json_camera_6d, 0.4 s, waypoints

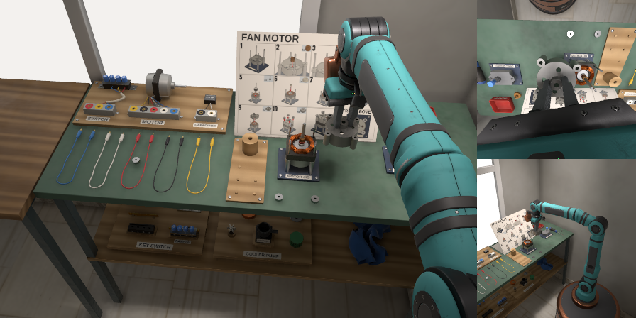R 251 -89 982, 2 67 75, -99 12 -9, 22. Camera 882, -1 -67 -75
{"arm": {"position": [0.251, -0.089, 0.982], "rotation": [0.151, 0.736, -0.659, -0.988, 0.123, -0.089], "gripper": 0.022}}

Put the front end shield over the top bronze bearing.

{"arm": {"position": [0.182, -0.151, 0.963], "rotation": [0.282, 0.711, -0.644, -0.959, 0.219, -0.179], "gripper": 0.000}}
